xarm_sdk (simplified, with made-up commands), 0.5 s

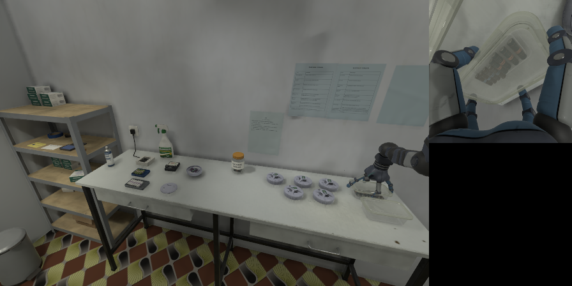R 374 -22 46, 14 0 -99, 99 -1 14, 107, tips 0 -57 147, 96 1 142, 0 66 149, -94 2 142. Base. Camera -656 526 693, 88 26 -40, 28 -96 -2
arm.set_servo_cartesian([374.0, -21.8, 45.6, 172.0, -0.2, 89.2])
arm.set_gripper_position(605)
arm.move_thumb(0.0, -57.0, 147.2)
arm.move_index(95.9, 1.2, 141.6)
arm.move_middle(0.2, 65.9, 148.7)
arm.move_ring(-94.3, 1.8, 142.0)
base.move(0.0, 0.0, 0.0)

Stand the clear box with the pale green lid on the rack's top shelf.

arm.set_servo_cartesian([375.5, -21.4, 70.6, 172.1, 0.0, 89.2])
arm.set_gripper_position(521)
arm.move_thumb(0.0, -48.5, 146.8)
arm.move_index(83.0, -0.1, 147.5)
arm.move_middle(0.0, 54.8, 149.2)
arm.move_ring(-80.4, 0.9, 147.8)
